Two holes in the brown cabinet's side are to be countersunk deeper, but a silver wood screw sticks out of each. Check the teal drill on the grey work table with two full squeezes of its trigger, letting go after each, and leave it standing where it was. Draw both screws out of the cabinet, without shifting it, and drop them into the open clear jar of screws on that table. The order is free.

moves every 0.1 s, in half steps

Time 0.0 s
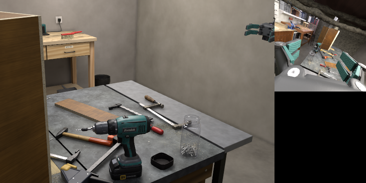C519 R645553619428507431430490571112e685451587

R501500499500500500489
R487504493501500499500
R468508484502502496500
R440516472503504492500e456506459
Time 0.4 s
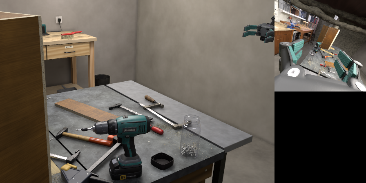C519 R640554617428509431431491571101e682452585

R419524461505506487500e438512441
R408528453506506486500e434514428
R408528450506506486500e438516421
R411526450506508486500e444518415
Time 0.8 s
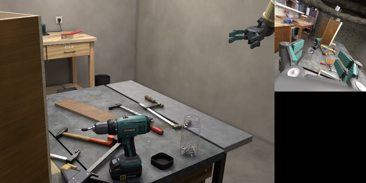C519 R620560607427520435433495574101e669455571

R412528449505508485500e451522411
R411528444505508485500e457524406
R411528442507508485500e461526402
R415526440509510486500e468526400
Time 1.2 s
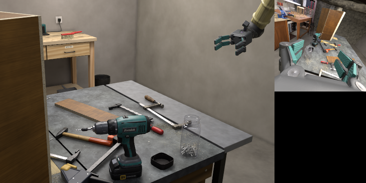C519 R600567595427531440436499577101e659460551

R416526439506510486500e474530400
R418526437506510486500e478534399
R416528436507510485500e484536399
R418528432507510485500e489538399
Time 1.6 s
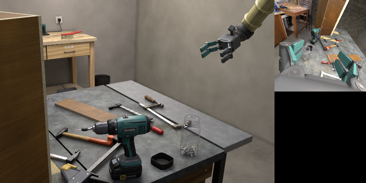C519 R581573581427543447442502581101e654467529

R419526430507510485500e492542402
R422526430507510487500e496542407
R422526428507510487500e505536421
R424526426506510486500e522506459
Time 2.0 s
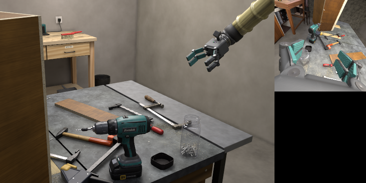C519 R564579565429553454448503585101e653475510

R427524426509510486500e530486491
R428524428507510487500e525482503
R431524425507510487500e516490502
R430524421506510486500e508492506
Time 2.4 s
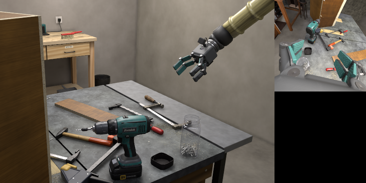C519 R548585549432563462454503589101e658473509

R431524419506510486500e501492516
R434522419507510487500e494502506
R435520421506508489500e487514490
R435522415506508489500e480512502
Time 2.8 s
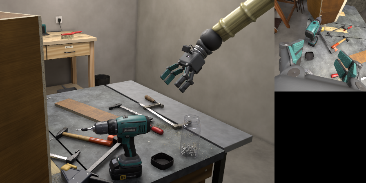C519 R533590532436571470461503592101e656474510

R435524415506510489500e477518494
R438524415506510489500e472522491
R440524414507508490500e471532478
R441520412506508492500e474550450
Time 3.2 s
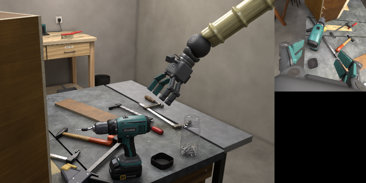C519 R520596513440577478468502595101e650479507

R442522411504508490500e474556444
R451520420506508492500e475550457
R463514441504506496500e481538471
R479506467501504499500e489522486
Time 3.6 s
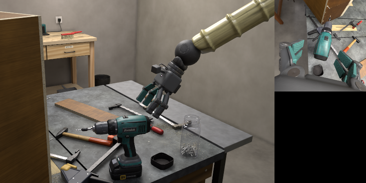C519 R510600498444581484473500596101e645491496

R492500489e494506497
Re497498503
hold
hold
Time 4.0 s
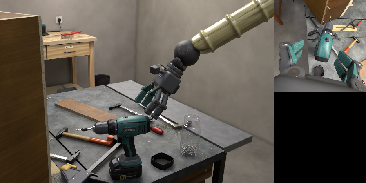C519 R509600497443581484473500596101e644491496

R493506504
R480518508
R467534509
R457548508500502500500
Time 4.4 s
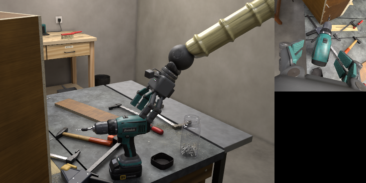C519 R504605498443581485473500596101e640495497

R455552502
R459554495
R469546491
R478536491
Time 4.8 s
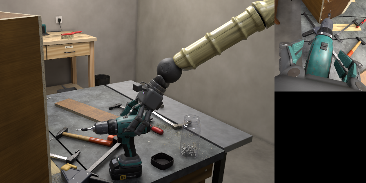C519 R495616497443581485474500597101e630505498

R487520495
R496506498
hold
R501498501500500500460
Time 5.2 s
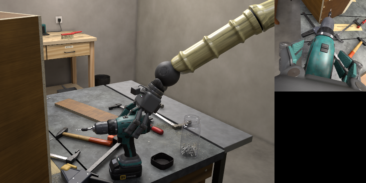C519 R494618497443581485474500597101e628507498

R500500500500500500460
R500500500500500500460
R501500499500500500460
R500500497500500500490
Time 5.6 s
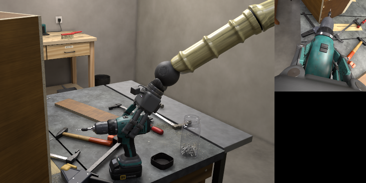C519 R494618497443581485474500597061e628507498

R500500497500500500490
R501500499500500500490
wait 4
R500480497e507496493
R501462501e514488492
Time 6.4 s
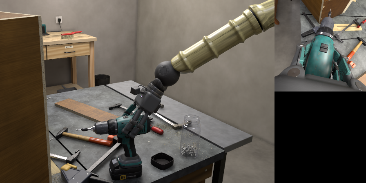C519 R494618497444581485474500597060e628508498

R505442523e518470507
R515436547e516454526
R523444570e509450544
R525470578e502452559
